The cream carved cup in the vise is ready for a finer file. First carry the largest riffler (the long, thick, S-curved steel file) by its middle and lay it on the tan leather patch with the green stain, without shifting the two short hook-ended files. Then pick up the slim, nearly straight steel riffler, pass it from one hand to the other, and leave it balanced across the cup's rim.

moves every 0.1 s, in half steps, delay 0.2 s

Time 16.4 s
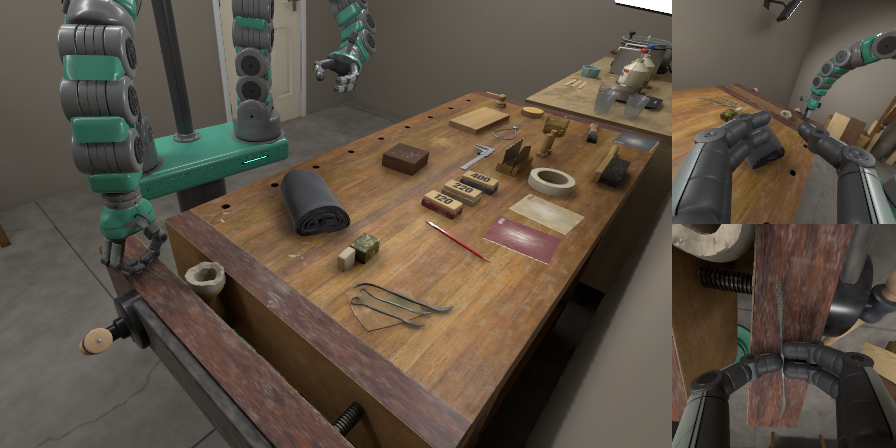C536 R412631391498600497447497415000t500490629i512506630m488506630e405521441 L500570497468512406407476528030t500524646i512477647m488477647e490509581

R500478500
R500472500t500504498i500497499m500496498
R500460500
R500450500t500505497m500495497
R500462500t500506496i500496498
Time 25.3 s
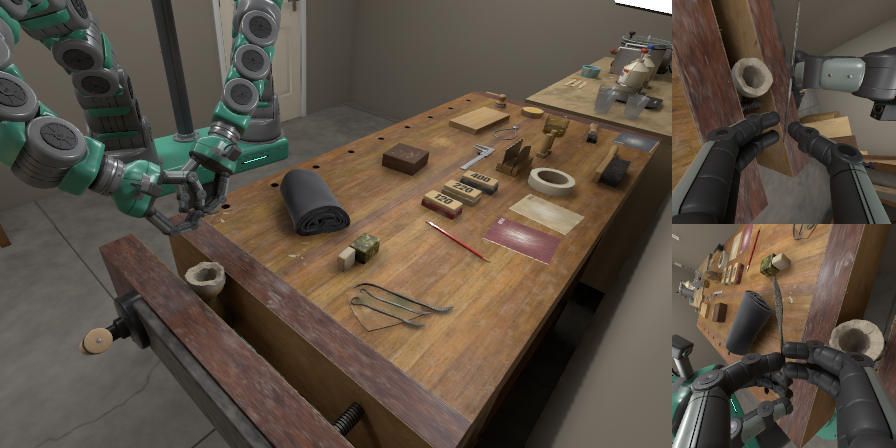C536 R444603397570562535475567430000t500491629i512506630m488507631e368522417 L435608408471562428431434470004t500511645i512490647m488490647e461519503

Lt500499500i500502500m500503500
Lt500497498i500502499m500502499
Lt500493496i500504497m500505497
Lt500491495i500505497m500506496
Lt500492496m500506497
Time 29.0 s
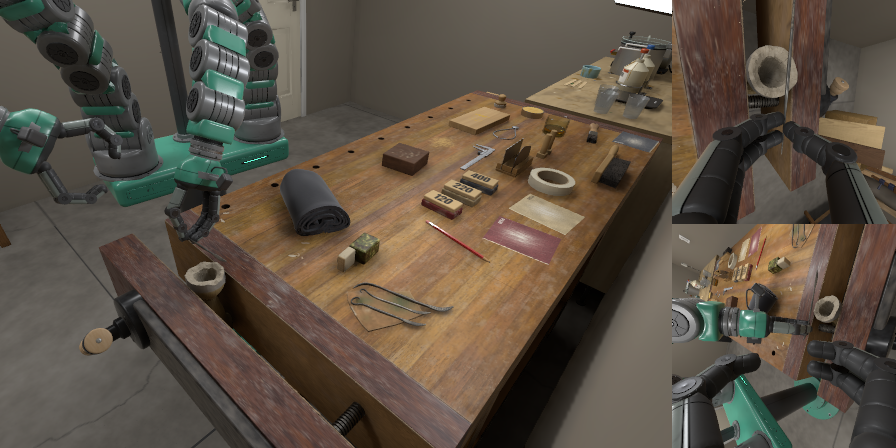C536 R412580391570562534475567430045t500468630i512530631m488531631e345511422 L435618398479588458438455436000t500507645i512493646m488492646e435528482

L504528480520492502500
L504532484508494502500
L502530492
R500500500 L500522496500500502500
L500510498
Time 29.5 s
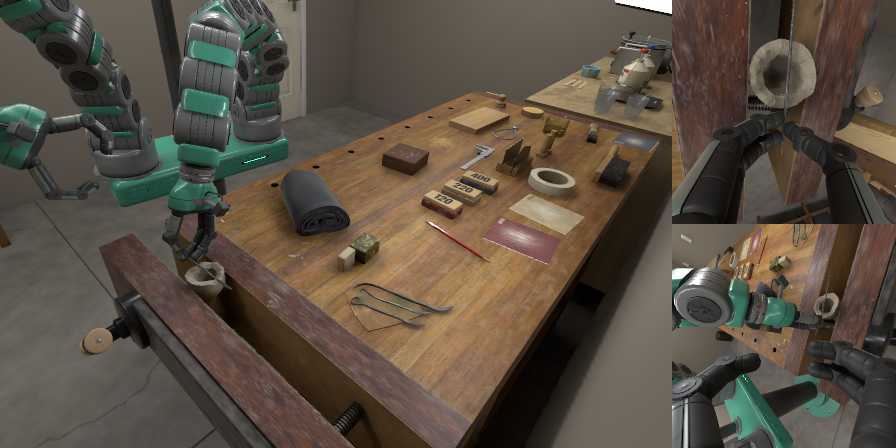C536 R411579391570562535475567430045t500468630i512530631m488531631e345511422 L435627394481594472442466426000t500507645i512493646m488492646e443538472

hold
hold
L500500500t500494497i500505498m500505498
Lt500498499i500502499m500502499
Lt500501500i500499500m500499500
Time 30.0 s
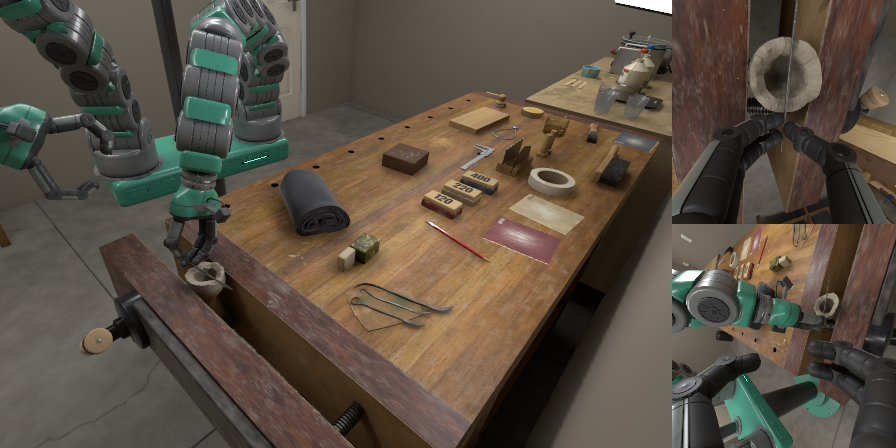C536 R410579391570562535475567430045t500468630i512530631m488531631e345511422 L435627394480594472442466426000t500508645i512493646m488492646e443538472

L500502498t500501500i500499500
Lt500502500i500498500m500498500
Lt500502500i500498500m500497500
Lt500506500i500494500m500495500
Lt500511500i500487500m500490500
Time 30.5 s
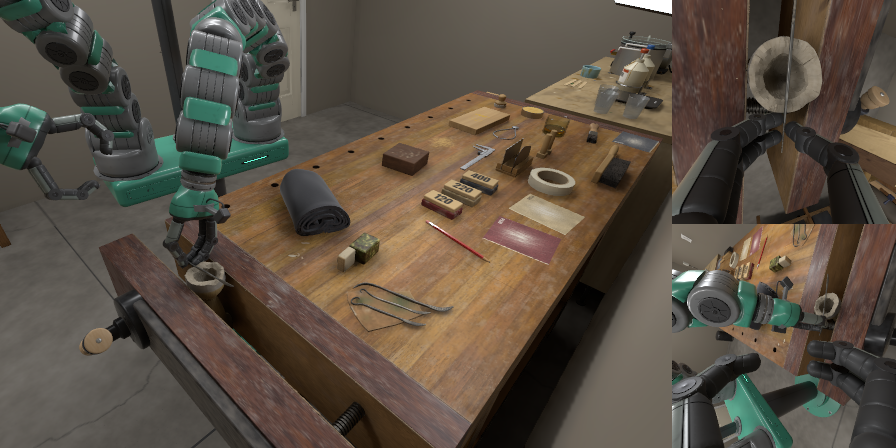C536 R410579391570562535475567430045t500468630i512530631m488531631e345511422 L435627394480594472442466426004t500511645i512491646m488489646e443538472

Lt500515500i500479500m500485500
Lt500516500i500477500m500483500
Li500488500m500488500
hold
Lt500503500i500493501
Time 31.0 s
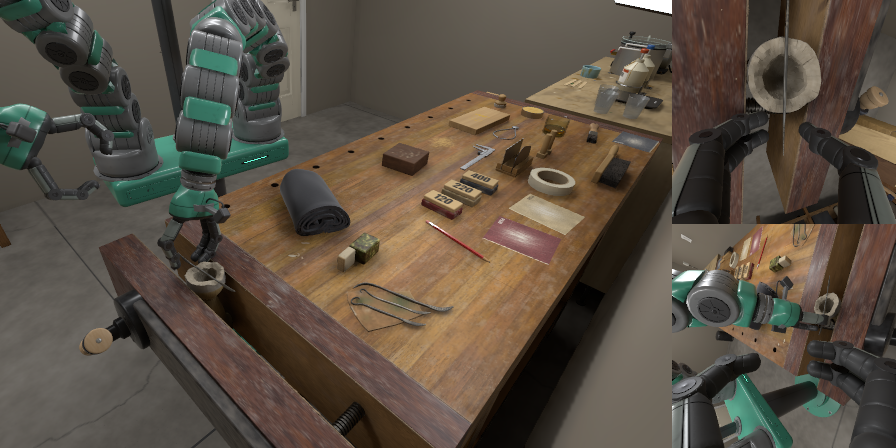C536 R410579391570562535475567430045t500468630i512530631m488531631e345511422 L434627393480594472442466426039t500529645i512473645m488473646e443538472

Li500493502m500495501
Li500492502
Li500491502m500494501
hold
Li500491501m500494500
L502502504i500490501
L504492506m500493500
L506482510i500489501m500493501
L510464514i500491501
L510452518i500496501m500502500
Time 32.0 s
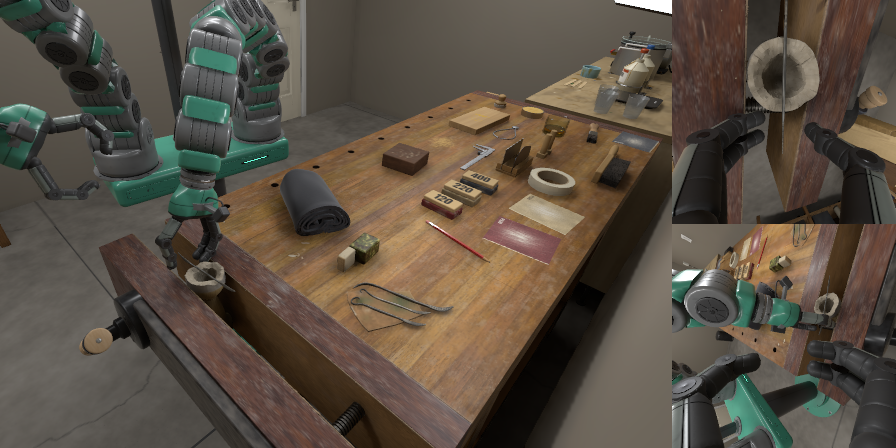C536 R411579391570562535475567430045t500468630i512530631m488531631e345511422 L435625394480594472442466426048t500532645i512467647m488466646e443537473

L506446526496504496500i500504500m500504500
L502448530492510490500i500507499
L498456528488516484500
L496470524484522478500
L498476522482524476500m500501500
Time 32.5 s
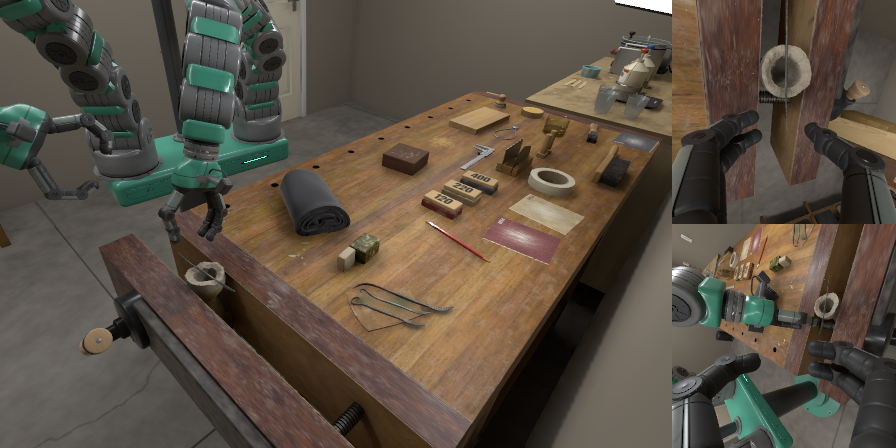C536 R410579391570562535475567430045t500468630i512530631m488531631e345511422 L437613400483593469437465431047t500532645i512467647m488468647e436526482

L496478520482524476500i500501500
L494480522482524474500e448476546
L494482522482524474500
L494482524482524476500
L494480524480524476500
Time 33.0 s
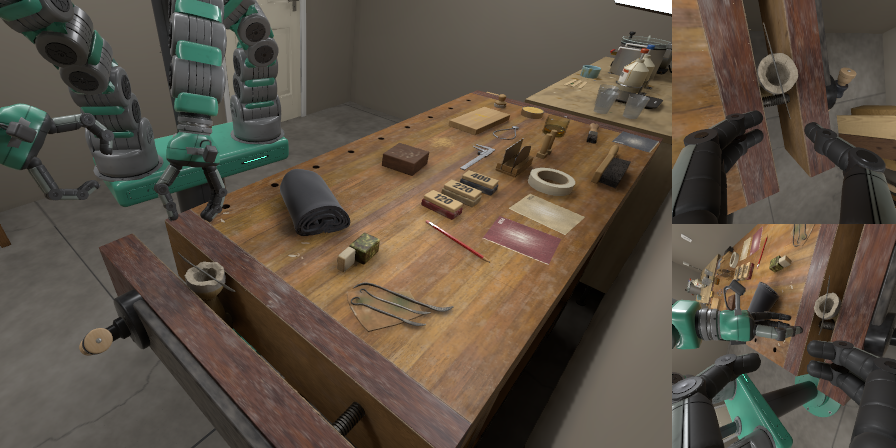C536 R410579391570562535475567430045t500468630i512530631m488531631e345511422 L436607405494589456417471452045t500532645i512469647m488469647e422520494

L492480524480524474500
L492482524482524474500
L494480524482522476500
L494478522480522476500
L496482526480522474500
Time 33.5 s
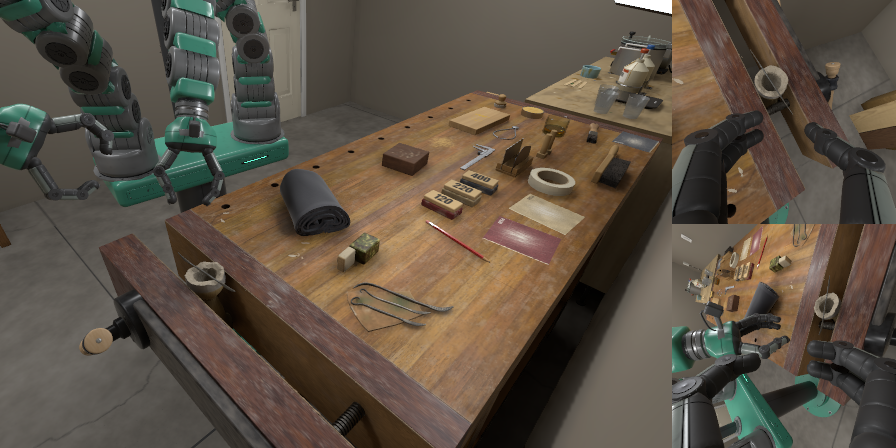C536 R410579391570562535475567430045t500468630i512530631m488531631e345511422 L434601412502579439403486479045t500532645i512469647m488469647e417513506

L494484524482522476500
L496492516488516484500
L498496504
L500500500
hold
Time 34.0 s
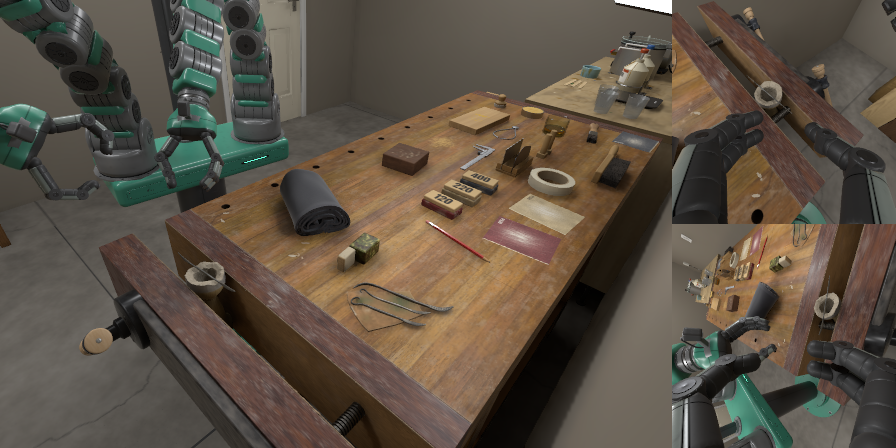C536 R410579391570562535475567430045t500468630i512530631m488531631e345511422 L433598416503571429400499495045t500532645i512469647m488469647e424508514

hold
hold
hold
hold
hold
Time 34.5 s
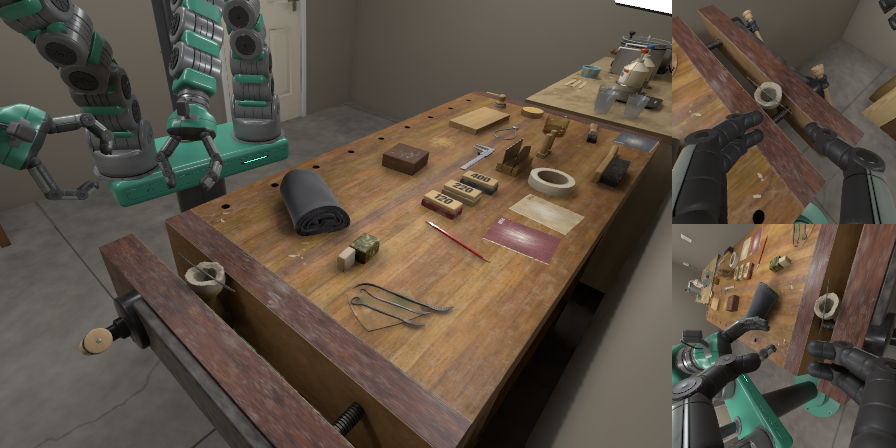C536 R410579391570562535475567430045t500468630i512530631m488531631e345511422 L433598416503571429400500495045t500532645i512469647m488469647e424508514

hold
hold
hold
hold
hold
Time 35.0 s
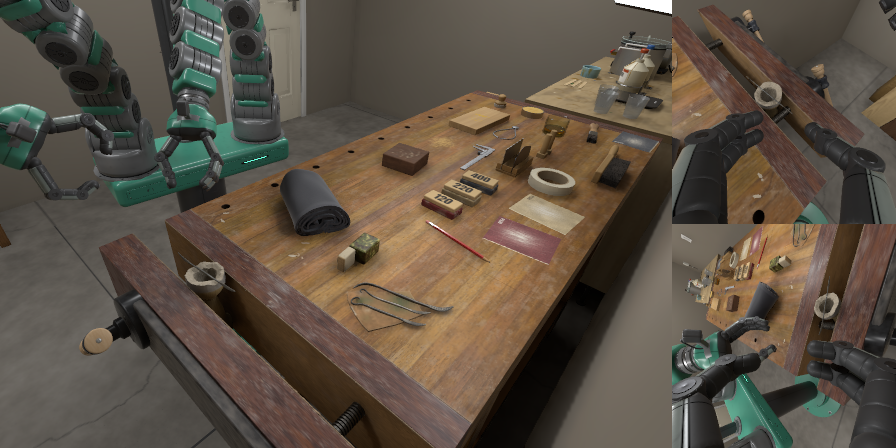C536 R410579391570562535475567430045t500468630i512530631m488531631e345511422 L433598416503571429400500495045t500532645i512469647m488469647e424508514

done
